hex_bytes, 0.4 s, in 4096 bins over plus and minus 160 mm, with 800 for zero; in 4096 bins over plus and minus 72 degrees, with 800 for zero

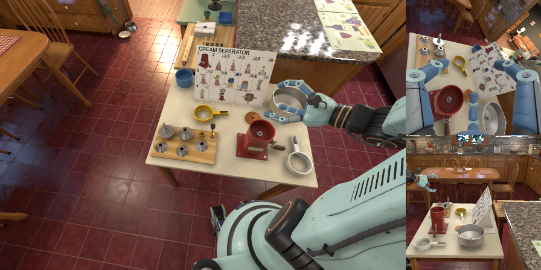R 243 409 341, -65 42 63, 66 -9 74, 91, tips 0 -59 147, 44 26 147, -44 26 147. Base. Camera 795, 0 88 47, 100 0 0

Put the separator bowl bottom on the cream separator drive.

97E5CDBAA83D6F069295B80089D8007667A580089A7A6800800800800
